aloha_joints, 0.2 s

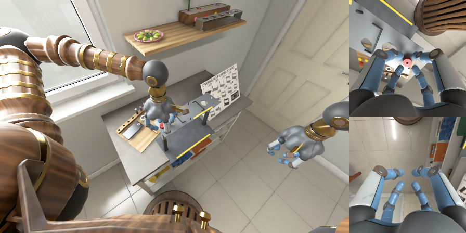R joints 91 83 -91 139 85 -95 47, 426 -410 249, 0 0 -100, 100 2 0, 38, tips 0 -29 179, 28 0 179, 0 29 178, -28 0 179. L joints 51 101 -90 141 97 -82 127, 434 146 302, 0 0 -100, -80 -60 0, 41, tips 0 30 179, 30 0 179, 0 -30 179, -30 0 179. Torso joints 438. Base. Camera 108 14 816, 60 13 -79, 21 -98 0
[0.888, 1.758, -1.566, 2.468, 1.691, -1.431, 2.218, 0.21, 0.000, 0.030, 0.179, 0.030, 0.000, 0.179, 0.000, -0.030, 0.179, -0.030, 0.000, 0.179, 1.588, 1.453, -1.582, 2.425, 1.481, -1.650, 0.814, 0.19, 0.000, -0.029, 0.179, 0.028, 0.000, 0.179, 0.000, 0.029, 0.178, -0.028, 0.000, 0.179, 0.438, 0.000, 0.000, 0.000]

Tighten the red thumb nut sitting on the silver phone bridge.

[0.886, 1.780, -1.580, 2.466, 1.697, -1.406, 2.633, 0.21, 0.000, 0.030, 0.179, 0.029, 0.000, 0.179, 0.000, -0.030, 0.179, -0.030, 0.000, 0.179, 1.588, 1.452, -1.584, 2.425, 1.479, -1.649, 0.814, 0.19, 0.000, -0.029, 0.179, 0.029, 0.000, 0.178, 0.000, 0.028, 0.178, -0.028, 0.000, 0.178, 0.439, 0.000, 0.000, 0.000]
